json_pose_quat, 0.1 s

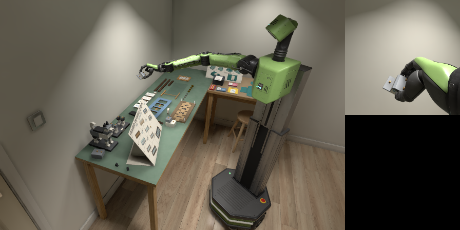R 462 -814 390, 62 -34 -71, 19 -81 55, 39, tips 15 18 125, 24 72 125, 6 72 125, -10 43 56. Base. Camera 1212 553 1072, -50 -65 -57, -80 60 2
{"arm": {"position": [0.462, -0.814, 0.390], "rotation": [0.244, 0.907, 0.182, 0.290], "gripper": 0.039, "thumb": [0.015, 0.018, 0.125], "index": [0.024, 0.072, 0.125], "middle": [0.006, 0.072, 0.125], "ring": [-0.010, 0.043, 0.056]}, "base": [0.000, 0.000, 0.000]}

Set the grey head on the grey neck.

{"arm": {"position": [0.452, -0.807, 0.361], "rotation": [0.237, 0.920, 0.099, 0.296], "gripper": 0.024, "thumb": [0.016, 0.034, 0.122], "index": [0.023, 0.065, 0.124], "middle": [0.006, 0.066, 0.123], "ring": [-0.010, 0.042, 0.056]}}
